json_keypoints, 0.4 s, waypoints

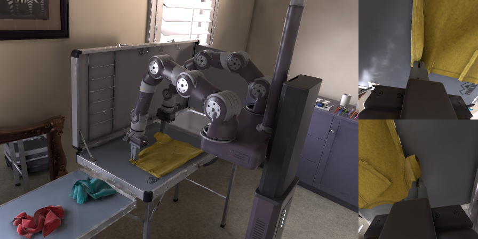R 545 -140 858, 8 1 -100, 100 -4 8, 5. L 502 134 819, 8 -2 -100, -100 3 -8, 3. Base. Camera -388 1158 1580, 50 -78 -37, -81 -58 11
{"right": {"points": [535.3, -141.1, 978.0, 532.5, -139.9, 857.4, 557.0, -140.9, 859.3]}, "left": {"points": [492.5, 136.1, 938.6, 490.2, 134.5, 818.1, 512.9, 133.8, 819.8]}, "base": [0.0, 0.0, 0.000]}

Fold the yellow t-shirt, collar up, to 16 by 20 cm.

{"right": {"points": [486.9, -141.8, 1000.8, 492.4, -138.9, 880.2, 518.5, -140.1, 884.3]}, "left": {"points": [472.3, 136.1, 944.8, 478.5, 133.8, 824.3, 503.7, 133.1, 828.3]}, "base": [0.0, 0.2, 0.000]}
